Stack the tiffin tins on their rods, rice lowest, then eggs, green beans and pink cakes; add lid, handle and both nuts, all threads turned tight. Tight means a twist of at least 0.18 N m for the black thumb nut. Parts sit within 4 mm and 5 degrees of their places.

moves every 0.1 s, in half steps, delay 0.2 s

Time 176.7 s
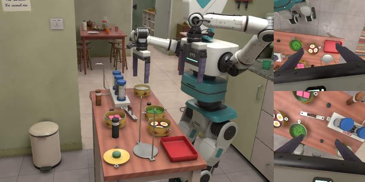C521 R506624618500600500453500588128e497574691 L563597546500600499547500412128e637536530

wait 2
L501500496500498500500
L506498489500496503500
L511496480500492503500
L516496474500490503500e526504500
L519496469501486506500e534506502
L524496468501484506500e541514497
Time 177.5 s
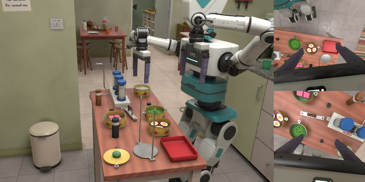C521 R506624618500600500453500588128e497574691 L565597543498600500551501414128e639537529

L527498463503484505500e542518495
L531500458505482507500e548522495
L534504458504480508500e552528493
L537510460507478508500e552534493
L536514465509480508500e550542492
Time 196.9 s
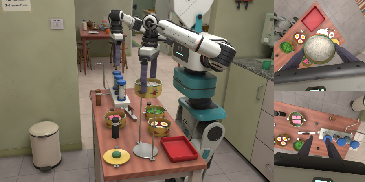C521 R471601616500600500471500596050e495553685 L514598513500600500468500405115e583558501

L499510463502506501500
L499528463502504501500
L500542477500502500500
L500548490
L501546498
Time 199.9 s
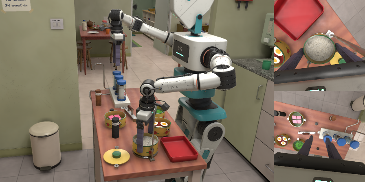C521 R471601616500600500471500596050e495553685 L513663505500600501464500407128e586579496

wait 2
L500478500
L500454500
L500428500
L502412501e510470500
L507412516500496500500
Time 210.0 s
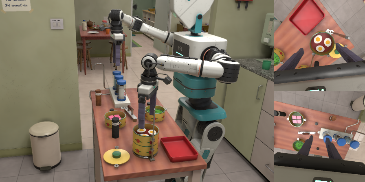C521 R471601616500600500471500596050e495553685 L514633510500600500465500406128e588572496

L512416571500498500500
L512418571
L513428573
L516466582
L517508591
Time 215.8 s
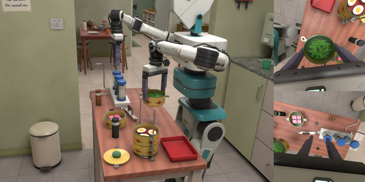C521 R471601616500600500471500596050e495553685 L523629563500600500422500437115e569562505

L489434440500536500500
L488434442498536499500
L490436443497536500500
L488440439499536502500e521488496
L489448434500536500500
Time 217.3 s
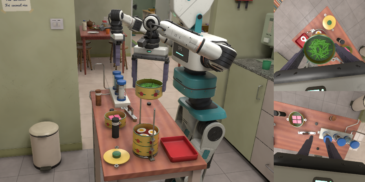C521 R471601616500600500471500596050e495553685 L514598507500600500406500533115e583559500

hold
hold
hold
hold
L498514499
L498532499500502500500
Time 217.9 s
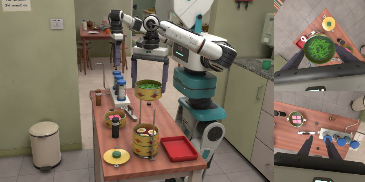C521 R471601616500600500471500596050e495553685 L514598505500600500406500535115e583559500

L498544499
L499544502
L502542501
L500536500
L500526500501500498500
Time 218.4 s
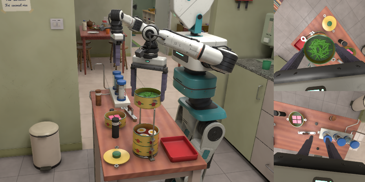C521 R471601616500600500471500596050e495553685 L513608505499600500407500536115e585563499

L500516500
L500514500
L500512500
L502506501
hold
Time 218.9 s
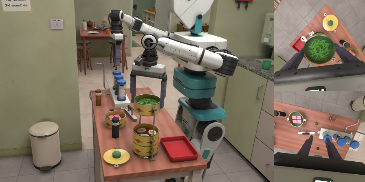C521 R471601616500600500471500596050e495553685 L514615505500600500407500536115e585566498

hold
hold
L500518500
L500540500
L500562500
L500572500e509520495
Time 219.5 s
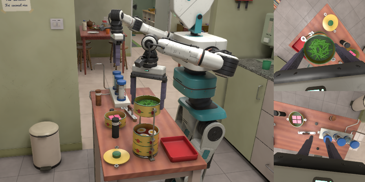C521 R471601616500600500471500596050e495553685 L514617505500600500407500536115e586567498

L500566500e508516496
L500552503e504510498
L502536501
L500524500500500500513
L500512500
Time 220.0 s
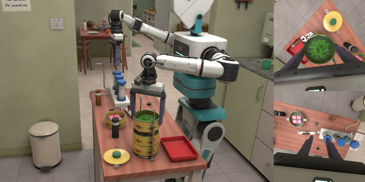C521 R471601616500600500471500596050e495553685 L514635505500600500407500536115e588572497

L500502500
hold
hold
hold
L500500500
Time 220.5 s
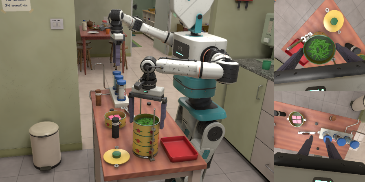C521 R471601616500600500471500596050e495553685 L514638505500600500407500536128e588573496

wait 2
L500480500
L498458506
L484444526
L470442547
L456462567
L448488581e437478524
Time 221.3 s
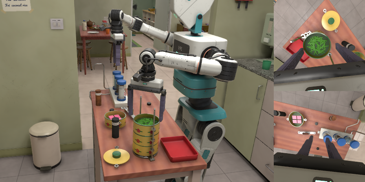C521 R471601616500600500471500596050e495553685 L511629509500600500407500536128e586571497

L444506588e433482528
L444514588e430492533
L445524587e430500536
L447532585e433504538
L448542581e436510541
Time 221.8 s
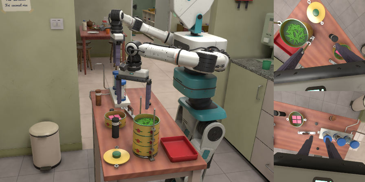C521 R471601616500600500471500596050e495553685 L496628532501600500407501536128e568566504

L450548578e439516543
L450550578500502503500e441516548
L451550576
L454550573
L458548569
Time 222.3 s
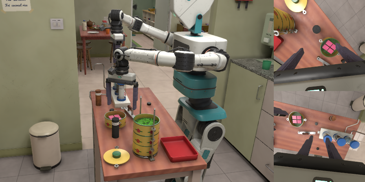C521 R471601616500600500471500596050e495553685 L482640554500600500407500537128e549569517

L471544546
L485538521
L495522506
hold
L500500500
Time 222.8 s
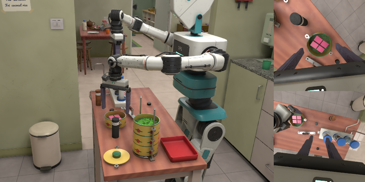C521 R471601616500600500471500596050e495553685 L474652567500600500407500537128e538576529

hold
hold
L501506498
L501516498
L501528498
L500536500
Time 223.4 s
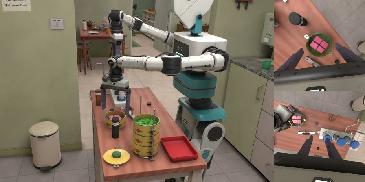C521 R471601616500600500471500596050e495553685 L474653567499600500407500537128e538576529

L500536500e497512503
L500534500e496510505
L500528500
L500522500
L498510499
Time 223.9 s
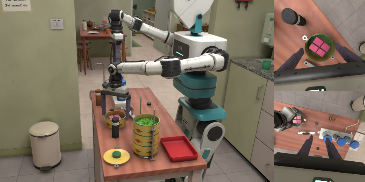C521 R471601616500600500471500596050e495553685 L474662567500600500407500537128e537580529

L500504500
hold
L500500500501500498481
L500500500
hold
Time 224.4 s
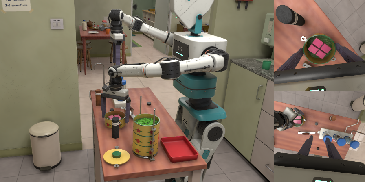C521 R471601616500600500471500596050e495553685 L474665567500600500407500537128e537582529

hold
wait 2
L500500500499500502493
hold
hold
L500480500
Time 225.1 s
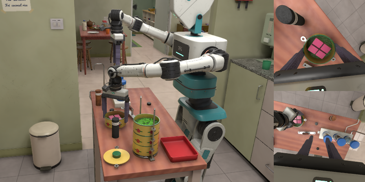C521 R471601616500600500471500596050e495553685 L474665567500600500407500537115e537582530

L500454500
L498424499
L502404494e509450492
L511398483e514448486
L518400471e524452476
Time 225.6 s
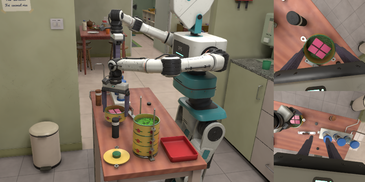C521 R471601616500600500471500596050e495553685 L474653566500600500407500537115e538578529

L527408457e535458466
L534414448e540462463
L535418444e542466464
L535418444e539466470
L537418445e543468473
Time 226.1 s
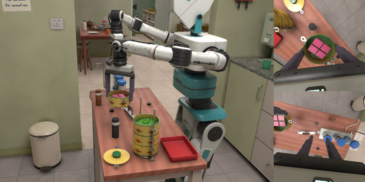C521 R471601616500600500471500596050e495553685 L481628556499600500407499537115e546565521

L536418442e540470476
L536418442e540472479
L538422440e539476480
L544438433e546484475
L549454424e551492472
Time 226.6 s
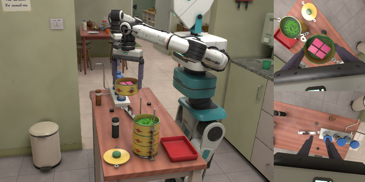C521 R471601616500600500471500596050e495553685 L491605540499600500407499537115e558557513

L552476416e555506467
L555492413e562504468
L555500416e564500472
L550500422e554506477
L539498439498498499500e541510484
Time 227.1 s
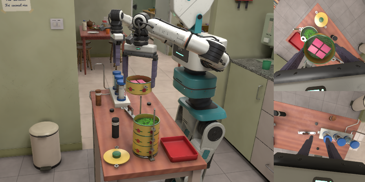C521 R471601616500600500471500596050e495553685 L506598517500600501407499537115e573556505

L527498457
L512498479
L504498495500500500500
hold
hold
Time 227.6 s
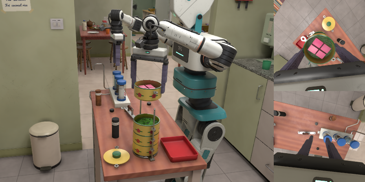C521 R471601616500600500471500596050e495553685 L514598505500600500407500536115e583558501

L500514503
L500530503
L500542500
L500544500
L500540500
L500534500
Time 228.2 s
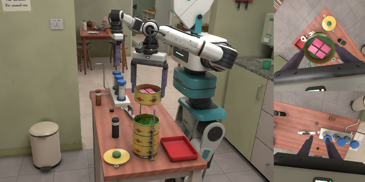C521 R471601616500600500471500596050e495553685 L514604505500600500407500536115e584560500

L502526501
L502518501
L500514500
L500512500
L500506500
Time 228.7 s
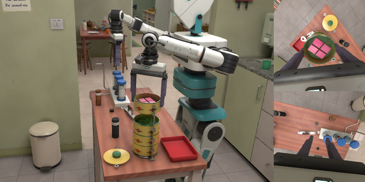C521 R471601616500600500471500596050e495553685 L514613505500600500407500536115e586564498

hold
hold
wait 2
L499512502e503498500
L500528503e504504498
L502534501e505512497
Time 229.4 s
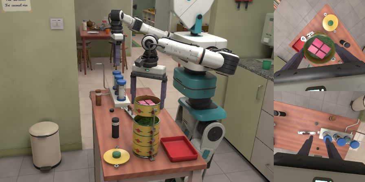C521 R471601616500600500471500596050e495553685 L514615505500600500407500536115e586565498

L500534500e505512497
L500528500e504506498
L501522498500500500513
L500510500
L502502501
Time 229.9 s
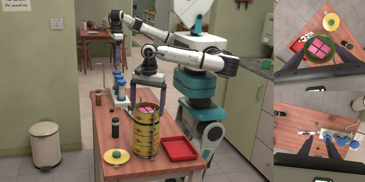C521 R471601616500600500471500596050e495553685 L514625505500600500407500536115e587567497

hold
hold
hold
hold
hold
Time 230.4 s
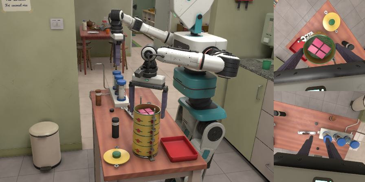C521 R471601616500600500471500596050e495553685 L514626506500600500407500536128e588567497

L500478500
L498454499500500500460
L487430494500494500460
L470420486500488500460
L445428476500478500500
L424452467498470499460e420462538
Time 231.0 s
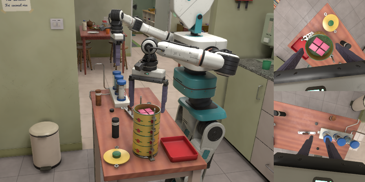C521 R471601616500600500471500596050e495553685 L513617505500600500406500534128e586565498

L415492462498468499472e414474543
L416530461497466500500
L424562464499468502500
L437582470499472502500
L456596478497480500500
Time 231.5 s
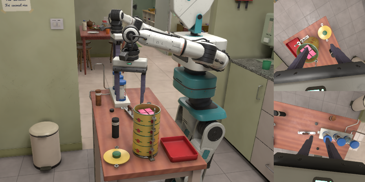C521 R471601616500600500471500596050e495553685 L493609496501600501400501508077e565558508

L476606486497488500500
L488610493499494502500
L495608496e509542489
L500604500e508536491
L502600501499500502500
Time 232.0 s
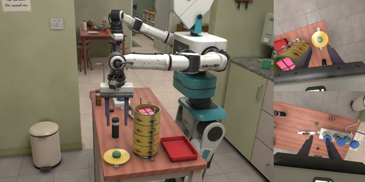C521 R471601616500600500471500596050e495553685 L483635491501600501400501491060e554571512

L501582498
L500560497
L500530500
hold
hold
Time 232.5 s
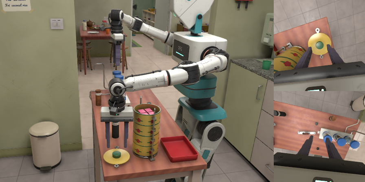C521 R471601616500600500471500596050e495553685 L483659491500600500400500491060e554581511

L500500500
hold
L498508499
L498514499
L499526502
